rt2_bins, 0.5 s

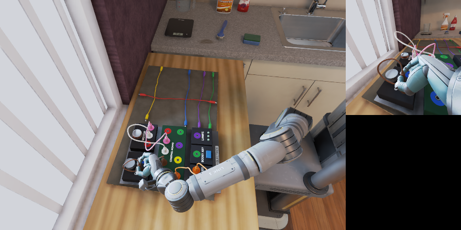R 609 239 968, 77 -2 -63, 0 -100 4, 2, tips 16 28 90, 15 47 92, 5 38 52. Base. Camera 448 507 1623, 9 -61 -79, -99 -14 -1

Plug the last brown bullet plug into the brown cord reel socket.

0 126 130 137 167 153 130 255 128 128 128 128 128 128 128 128 128 128 128 128
